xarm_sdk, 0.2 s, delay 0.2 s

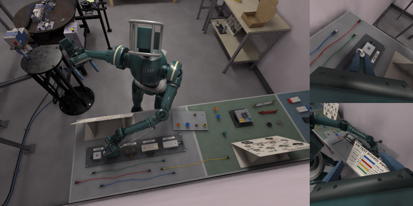R 331 -262 1361, 35 74 -58, 93 -19 32, 110. L 679 -67 985, 58 -41 -70, -58 -82 0, 12. Base. Camera 768 309 2099, -46 -15 -88, -35 94 3
right.set_servo_cartesian([330.7, -262.0, 1361.0, 150.8, -48.7, 101.3])
right.set_gripper_position(850)
left.set_servo_cartesian([678.9, -67.0, 984.7, -179.8, -45.2, -35.4])
left.set_gripper_position(94)
base.move(0.0, 0.0, 0.0)

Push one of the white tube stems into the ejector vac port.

right.set_servo_cartesian([330.6, -261.5, 1361.1, 150.8, -48.7, 101.3])
left.set_servo_cartesian([680.3, -66.3, 977.3, -179.7, -45.4, -34.9])
left.set_gripper_position(0)
base.move(-0.1, 0.1, 0.0)
